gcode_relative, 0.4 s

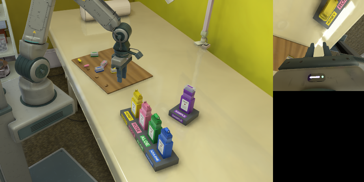R 360 -246 177, 0 -1 -100, -95 -32 0, 30. Base. Camera -377 -1025 886, 59 55 -59, 70 -71 4

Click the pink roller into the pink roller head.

G91 G1 X21.7 Y91.1 Z-16.9 A0.2 B-0.3 C14.1 S29.8
